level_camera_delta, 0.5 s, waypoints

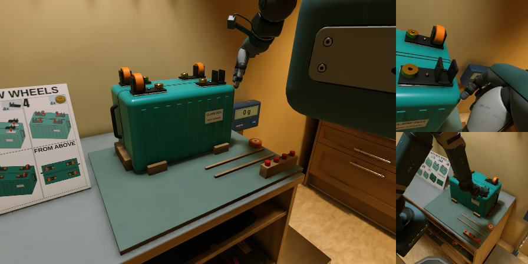R 117 132 682, -26 97 4, 10 -1 100, 41, tips 15 8 124, 15 85 126, 7 43 74. Base. Camera 399, 0 41 91, 100 -1 0

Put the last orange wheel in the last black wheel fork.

R592626552500526503501t500500500i500500500m500500499 B500500500
